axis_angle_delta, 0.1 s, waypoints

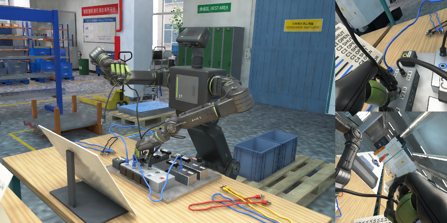R 576 77 430, 18 55 -82, -12 84 53, 0, tips 18 35 107, 22 52 109, 6 45 63, -10 43 56, -22 42 51. L 495 115 89, -2 -20 -98, -70 70 -13, 5, tips 15 -35 125, 24 -59 127, 6 -51 124, -10 -40 64, -21 -40 58. Base. Camera 1316 1103 612, -68 -70 -23, -72 69 3

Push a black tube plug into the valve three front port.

right position: 0.0 0.1 0.0; gripper: 0.1; thumb: 0.0 0.8 -0.4; index: -0.1 -0.7 -0.4; middle: 0.0 0.0 0.0; ring: 0.0 0.0 0.0; little: 0.1 -0.1 0.0
left position: -0.1 -0.1 -0.2; rotation: 0.48 0.79 -0.37 0.5; gripper: 0.0; thumb: 0.0 -0.8 -0.2; index: -0.2 0.7 -0.2; middle: 0.0 0.2 0.0; ring: 0.0 0.0 0.0; little: 0.0 0.0 0.0
base: 0.0 0.1 0.0
